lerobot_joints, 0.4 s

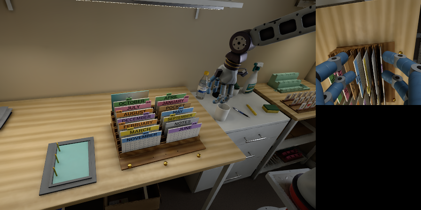R joints 57 9 115 -1 48 -151, 550 -402 1053, 6 -13 -99, -9 99 -13, 55, tips 18 -40 147, 18 31 147, -18 31 147, -18 -31 147. Torso joints 387. Base. Camera 950 209 1458, -19 -79 -58, -98 16 10
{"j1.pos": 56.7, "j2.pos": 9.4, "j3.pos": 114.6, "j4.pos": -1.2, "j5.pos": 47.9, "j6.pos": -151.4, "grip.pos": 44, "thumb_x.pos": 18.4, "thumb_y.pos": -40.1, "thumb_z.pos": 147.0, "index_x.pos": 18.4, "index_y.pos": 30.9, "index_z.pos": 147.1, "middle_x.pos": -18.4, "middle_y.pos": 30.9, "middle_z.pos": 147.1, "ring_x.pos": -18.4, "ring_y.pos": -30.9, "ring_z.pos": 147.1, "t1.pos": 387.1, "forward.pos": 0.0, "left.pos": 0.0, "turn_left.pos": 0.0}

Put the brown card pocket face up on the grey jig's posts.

{"j1.pos": 55.4, "j2.pos": 14.7, "j3.pos": 111.2, "j4.pos": -1.9, "j5.pos": 41.9, "j6.pos": -151.4, "grip.pos": 20, "thumb_x.pos": 18.4, "thumb_y.pos": -23.2, "thumb_z.pos": 146.1, "index_x.pos": 18.4, "index_y.pos": 17.6, "index_z.pos": 146.1, "middle_x.pos": -18.4, "middle_y.pos": 17.6, "middle_z.pos": 146.1, "ring_x.pos": -18.4, "ring_y.pos": -17.7, "ring_z.pos": 146.1, "t1.pos": 387.1, "forward.pos": 0.0, "left.pos": 0.0, "turn_left.pos": 0.0}
